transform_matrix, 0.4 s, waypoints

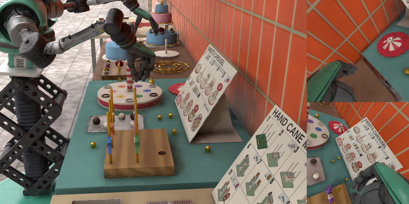R 488 -581 214, 0 1 -100, 80 59 1, 6, tips 15 36 124, 24 56 126, 6 58 126, -10 41 66, -21 39 60. L 575 218 209, -1 1 -100, -98 20 1, 96, tips 15 12 123, 21 -106 124, 4 -106 125, -13 -107 122, -28 -104 102. Base. Camera 415 -1719 573, 10 93 -37, 99 -11 -1
right matrix: -0.594 0.804 0.004 0.488 0.804 0.594 0.007 -0.581 0.004 0.008 -1.000 0.214; gripper: 0.006; thumb: 0.015 0.036 0.124; index: 0.024 0.056 0.126; middle: 0.006 0.058 0.126; ring: -0.010 0.041 0.066; little: -0.021 0.039 0.060
left matrix: -0.197 -0.980 -0.009 0.575 -0.980 0.197 0.008 0.218 -0.006 0.010 -1.000 0.209; gripper: 0.096; thumb: 0.015 0.012 0.123; index: 0.021 -0.106 0.124; middle: 0.004 -0.106 0.125; ring: -0.013 -0.107 0.122; little: -0.028 -0.104 0.102
base: 0.000 0.000 0.000

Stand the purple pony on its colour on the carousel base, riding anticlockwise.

right matrix: -0.649 0.761 0.003 0.489 0.761 0.649 0.008 -0.581 0.004 0.007 -1.000 0.206; gripper: 0.003; thumb: 0.015 0.037 0.124; index: 0.024 0.056 0.125; middle: 0.006 0.057 0.126; little: -0.021 0.039 0.059
left matrix: -0.197 -0.980 -0.009 0.575 -0.980 0.197 0.008 0.218 -0.006 0.011 -1.000 0.209
